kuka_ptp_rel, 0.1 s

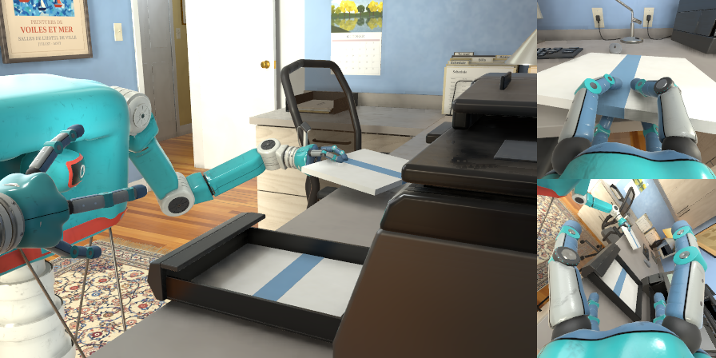R joints 41 43 2 99 131 -85 34, 436 -202 213, -18 98 -7, 98 18 9, 126, tips 0 -73 123, 72 0 123, 0 72 123, -72 0 123. L joints -2 33 52 94 100 -52 74, 424 655 57, 100 -7 -2, -4 -71 70, 17, tips 0 16 122, 17 0 123, 0 -14 122, -14 0 122. Torso joints 265. Camera 927 -639 393, -47 84 -26, 88 48 -2

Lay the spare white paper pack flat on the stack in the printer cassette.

R: PTP_REL {A1 0.04, A2 -0.02, A3 -0.04, A4 -0.07, A5 -0.02, A6 -0.01, A7 -0.02}
L: PTP_REL {A1 1.52, A2 0.87, A3 -1.08, A4 -0.83, A5 1.67, A6 -2.42, A7 -1.21}
L: GRIP(1.6)
